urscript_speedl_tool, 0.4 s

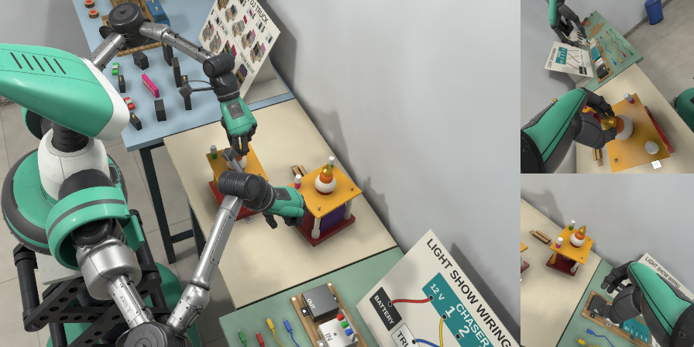R 49 982 680, 0 100 0, 92 0 40, 25, tips 14 27 125, 24 67 125, 6 67 125, -10 41 66, -21 39 59. L -66 1045 958, 1 100 2, -47 -1 88, 18, tips 15 -30 124, 24 -62 125, 6 -63 125, -10 -43 56, -22 -42 51. Base. Camera 1265, 0 77 64, 100 0 0

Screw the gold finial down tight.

speedl(in_tool([0.000, 0.000, 0.000, 0.00, 0.00, 0.00]), a=5) # right
rq_move(189) # right
set_thumb([0.000, 0.000, 0.000]) # right
set_index([0.000, 0.000, 0.000]) # right
set_middle([0.000, 0.000, 0.000]) # right
set_ring([0.000, 0.000, 0.000]) # right
set_little([0.000, 0.000, 0.000]) # right
speedl(in_tool([-0.001, 0.001, 0.002, 0.01, -0.01, 1.94]), a=5) # left
rq_move(248) # left
set_thumb([0.000, 0.000, 0.000]) # left
set_index([0.000, 0.000, 0.000]) # left
set_middle([0.000, 0.000, 0.000]) # left
set_ring([0.000, 0.000, 0.000]) # left
set_little([0.000, 0.000, 0.000]) # left
set_base([0.000, 0.000, 0.000])
